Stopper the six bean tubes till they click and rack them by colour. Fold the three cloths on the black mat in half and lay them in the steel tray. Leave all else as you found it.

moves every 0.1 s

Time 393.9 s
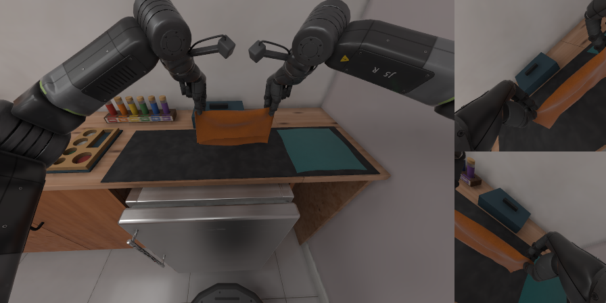C543 R533558359499600500492500600000t516538624i523552625m506553625r490543556l478542551e599526291 L479555357499600500492500400000t514462625i522450625m504453626r490457556l478458551e413540301 E500536

B499531500
B500536500
B500540500
B500544500
B499548501
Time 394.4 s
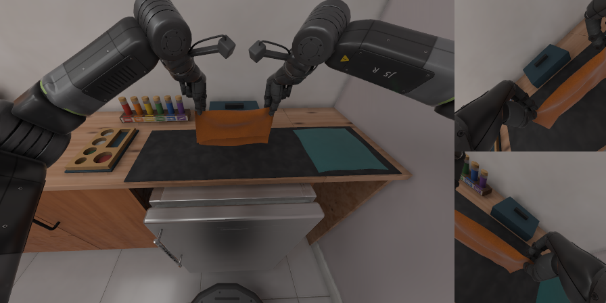C543 R533558359499600500492500600000t516538624i523552625m506553625r490543556l478542551e599526291 L479555357499600500492500400000t514462625i522450625m504453626r490457556l478458551e413540301 E500536

B499551501
B499555500
B499558500
B499560500
B499563500
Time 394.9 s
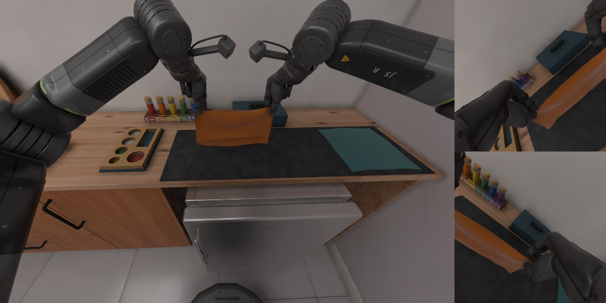C543 R533558359499600500492500600000t516538624i523552625m506553625r490543556l478542551e599526291 L479555357499600500493500400000t514462625i522450625m504453626r490457556l478458551e413540301 E500536

B499565500
B499567500
B499569500
B499571500
B499571501
